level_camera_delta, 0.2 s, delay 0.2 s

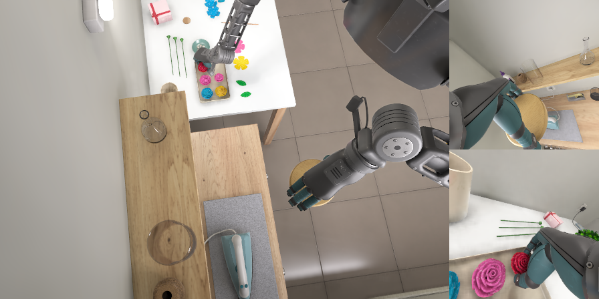R -101 1513 789, 0 100 0, -80 0 60, 27, tips 15 18 124, 15 75 125, 6 44 68, -10 40 60. L 182 757 128, 1 100 1, 82 -1 58, 94, tips 15 10 124, 21 -98 125, 4 -100 125, -12 -95 122. Base. Camera 1536, 0 97 25, 100 0 0

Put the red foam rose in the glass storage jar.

R499490501500500500483t501511498i501488499m500500496r500501497 L500500500500500500485t501449500i499533499m502519499r501507501
